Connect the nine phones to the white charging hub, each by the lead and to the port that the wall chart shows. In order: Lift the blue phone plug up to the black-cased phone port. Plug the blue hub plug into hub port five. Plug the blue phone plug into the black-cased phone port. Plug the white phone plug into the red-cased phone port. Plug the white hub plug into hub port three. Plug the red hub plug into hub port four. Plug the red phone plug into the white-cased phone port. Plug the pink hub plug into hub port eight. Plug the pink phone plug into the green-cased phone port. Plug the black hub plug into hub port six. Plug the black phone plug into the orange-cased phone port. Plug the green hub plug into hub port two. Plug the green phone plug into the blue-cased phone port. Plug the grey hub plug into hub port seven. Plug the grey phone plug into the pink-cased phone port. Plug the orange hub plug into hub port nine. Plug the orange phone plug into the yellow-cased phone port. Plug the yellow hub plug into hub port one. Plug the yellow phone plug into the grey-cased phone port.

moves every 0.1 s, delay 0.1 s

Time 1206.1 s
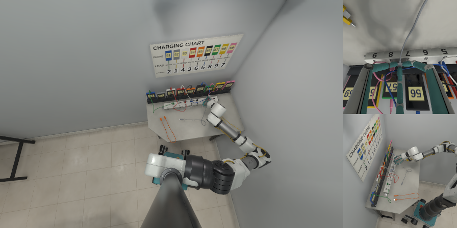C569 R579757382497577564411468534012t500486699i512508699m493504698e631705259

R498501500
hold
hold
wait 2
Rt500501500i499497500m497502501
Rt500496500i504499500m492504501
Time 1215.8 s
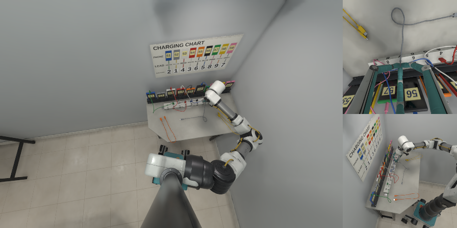C569 R573745377500598517415491553000t500496701i506505700m494505700e620696289

R496500518492500500500e488481525
R497506513496500500500
R498511506
R498512502
R499508500
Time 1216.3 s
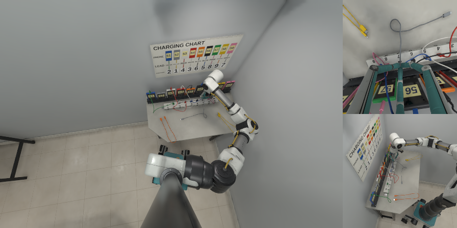C569 R572746383500600503416499554000t500496701i506505700m494505700e614690300

hold
R499500499
hold
hold
hold
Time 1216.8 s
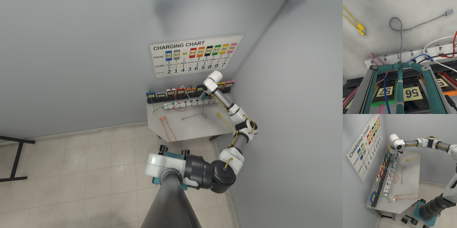C569 R572748383501600504416498554000t500496701i506505700m494505700e614691300

R500499494
R501499489
R502499482
R502500478
R502502477
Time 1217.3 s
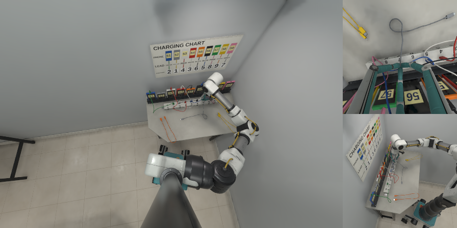C569 R573748379501600504416498554000t500496701i506505700m494505700e616692298

R502505478
R501506480
R501505484499500500500
R500503489
hold
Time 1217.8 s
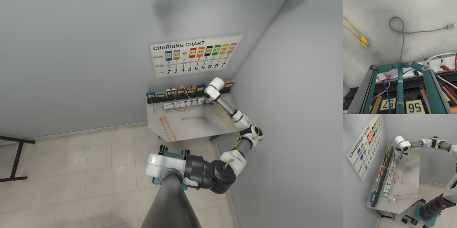C569 R574750371501600504416498554000t500496701i506505700m494505700e621693292

hold
hold
hold
R498503500
R498507502
R497507507
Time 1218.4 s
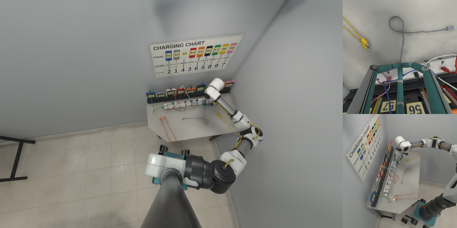C569 R574751370500600503416499554000t500496701i506505700m494505700e621694291

R496504512
R496500515
R496498515
R497497514501500500500
R497496512
